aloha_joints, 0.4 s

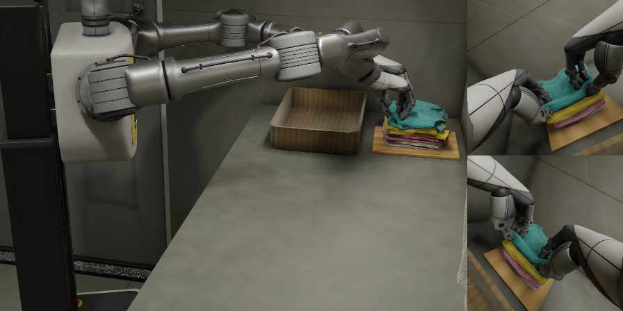R joints 98 22 -90 51 -112 48 -113, 833 78 100, 20 15 -97, 98 -2 20, 12, tips 17 39 133, 25 65 136, 6 69 135, -11 65 132. L joints 77 47 -70 73 76 -40 29, 868 170 102, 13 -22 -97, -92 35 -20, 12, tips 17 -38 133, 25 -65 136, 6 -68 134, -12 -67 133. Torso joints 545. Base. Camera 128 -1642 726, 14 91 -38, 99 -15 0
[1.352, 0.826, -1.228, 1.283, 1.322, -0.693, 0.502, 0.12, 0.017, -0.038, 0.133, 0.025, -0.065, 0.136, 0.006, -0.068, 0.134, -0.012, -0.067, 0.133, 1.713, 0.382, -1.574, 0.888, -1.948, 0.831, -1.964, 0.11, 0.017, 0.039, 0.133, 0.025, 0.065, 0.136, 0.006, 0.069, 0.135, -0.011, 0.065, 0.132, 0.545, 0.000, 0.000, 0.000]

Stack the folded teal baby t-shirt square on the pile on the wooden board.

[1.354, 0.835, -1.228, 1.296, 1.330, -0.709, 0.504, 0.32, 0.015, -0.027, 0.134, 0.025, -0.075, 0.135, 0.006, -0.075, 0.136, -0.012, -0.075, 0.132, 1.717, 0.385, -1.571, 0.897, -1.935, 0.843, -1.969, 0.31, 0.015, 0.026, 0.134, 0.025, 0.075, 0.135, 0.006, 0.076, 0.135, -0.011, 0.075, 0.132, 0.545, 0.000, 0.000, 0.000]
